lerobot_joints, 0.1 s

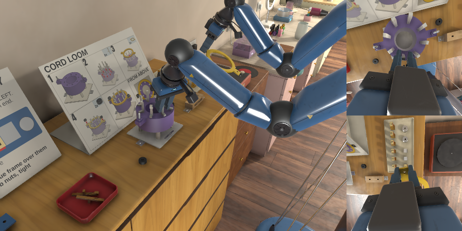R joints 10 26 112 0 -112 1, 600 -305 1194, 43 -8 -90, -19 -98 -1, 23. L joints -5 37 86 13 -105 -32, 672 112 1158, 27 -25 -93, -68 -73 0, 18. Torso joints 831. Camera 464 869 1676, 18 -80 -58, -97 -23 2
{"right_j1.pos": 9.6, "right_j2.pos": 25.5, "right_j3.pos": 112.5, "right_j4.pos": -0.3, "right_j5.pos": -112.1, "right_j6.pos": 1.4, "right_grip.pos": 25, "left_j1.pos": -5.2, "left_j2.pos": 36.5, "left_j3.pos": 86.1, "left_j4.pos": 13.3, "left_j5.pos": -104.7, "left_j6.pos": -32.2, "left_grip.pos": 19, "t1.pos": 831.3}

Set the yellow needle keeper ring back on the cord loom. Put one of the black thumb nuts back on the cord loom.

{"right_j1.pos": 6.5, "right_j2.pos": 26.7, "right_j3.pos": 110.8, "right_j4.pos": -1.0, "right_j5.pos": -112.9, "right_j6.pos": 11.9, "right_grip.pos": 10, "left_j1.pos": -4.8, "left_j2.pos": 38.0, "left_j3.pos": 86.9, "left_j4.pos": 13.8, "left_j5.pos": -107.6, "left_j6.pos": -30.4, "left_grip.pos": 41, "t1.pos": 831.4}
